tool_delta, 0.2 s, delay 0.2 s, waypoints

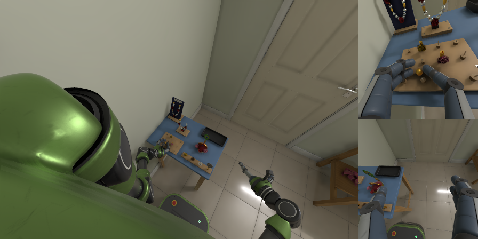R 393 749 192, 31 64 70, 91 0 -41, 126, tips 0 -75 146, 12 74 147, -12 74 147. L -105 996 465, 32 50 81, 78 34 -52, 16, tips 0 17 145, 12 -14 146, -12 -17 146. Base. Head 32 56. Camera 1024, 0 83 56, 100 0 0

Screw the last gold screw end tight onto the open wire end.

R500500500500499500500i500500500m500500500 L511496493500499500501t500500500i500499500m500500500 B500500500 E495500
